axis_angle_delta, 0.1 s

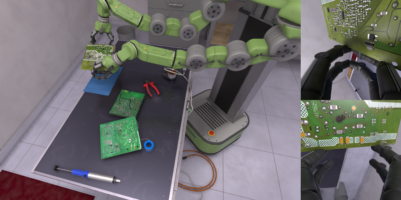R 608 -546 181, 24 -12 -96, 85 -45 26, 80, tips 18 -48 147, 18 48 146, -18 48 147, -18 -48 147. L 739 -309 168, 72 -40 -57, -49 29 -82, 0, tips 18 5 144, 18 -4 145, -18 -6 145, -18 3 143. Camera 856 473 818, -32 -56 -77, -86 52 -2

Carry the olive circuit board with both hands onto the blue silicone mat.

right position: 0.4 0.8 -0.2; rotation: 0.56 -0.74 0.38 0.4; gripper: 8.2; thumb: 0.1 -0.1 0.1; index: 0.0 0.0 0.0; middle: 0.0 0.0 0.0; ring: 0.0 0.0 0.0
left position: -0.4 -0.7 0.2; rotation: -0.52 0.17 0.83 1.1; thumb: 0.0 -2.5 -1.6; index: 0.0 3.5 -2.6; middle: 0.0 3.7 -2.7; ring: 0.0 -3.4 -2.4
